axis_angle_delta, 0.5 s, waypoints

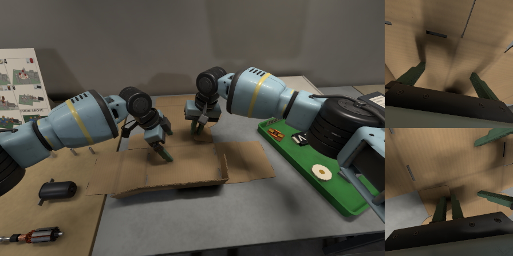R 603 -56 35, 0 21 -98, -1 98 21, 13. L 563 42 17, 0 -35 -94, 100 0 0, 109. Base. Head -5 46. Camera 177 -6 496, 69 -6 -72, -9 -100 0

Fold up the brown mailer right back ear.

right position: 0.1 -3.5 4.9; rotation: -0.96 0.23 -0.17 0.3; gripper: 2.0
left position: -0.2 -0.1 -1.3; rotation: 0.84 -0.43 -0.34 0.9; gripper: 11.0
base: 0.0 0.0 0.0
